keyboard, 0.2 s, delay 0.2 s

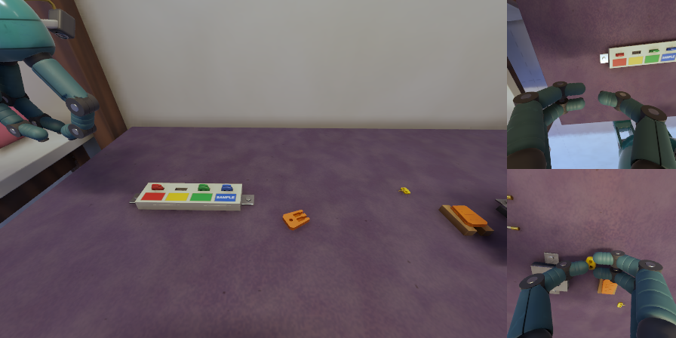R 363 211 135, 0 100 0, -99 0 -16, 5, tips 0 -13 128, 12 10 130, -12 9 130. L -239 111 220, 0 100 -1, 98 0 -18, 16, tips 0 17 130, 12 -16 130, -12 -16 130. Base. Head 0 36. Camera 243, 0 59 81, 100 0 0

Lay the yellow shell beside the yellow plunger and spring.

R> a8 r10 w14 q22 x3
